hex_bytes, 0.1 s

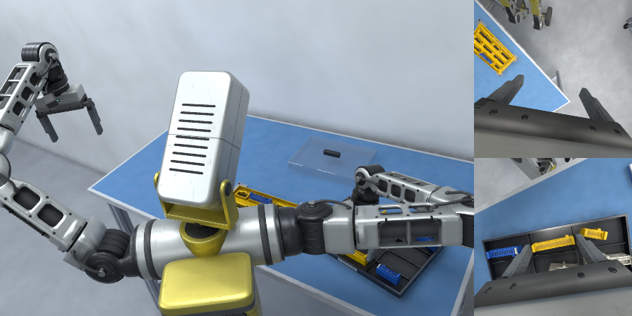R 167 885 767, -25 94 -24, -69 0 72, 86. L -502 487 902, 0 100 0, -100 0 -3, 110. Base. Camera 927, -10 57 81, 99 17 0

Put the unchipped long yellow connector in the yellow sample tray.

7FF800817800800800377800800800800800800000800800800
